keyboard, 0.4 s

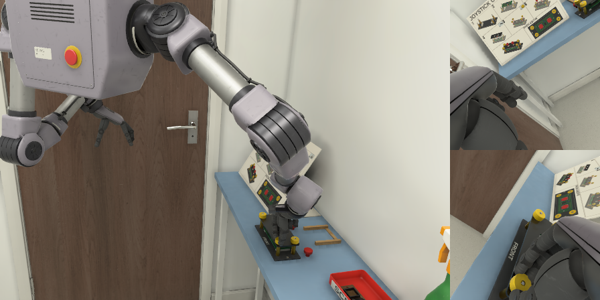R 198 618 976, -1 100 -1, -15 1 99, 17, tips 15 31 124, 22 62 126, 5 63 125, -11 40 61, -27 38 55. L -373 465 1307, 0 100 0, -94 0 -34, 96, tips 15 12 123, 26 -105 124, 5 -106 125, -16 -106 122, -40 -102 103. Base. Camera 1484, 2 34 94, 100 -6 0

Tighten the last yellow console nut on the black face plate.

R> a1 w1 e27 x15 ring 0 1 -2 little 0 0 -2
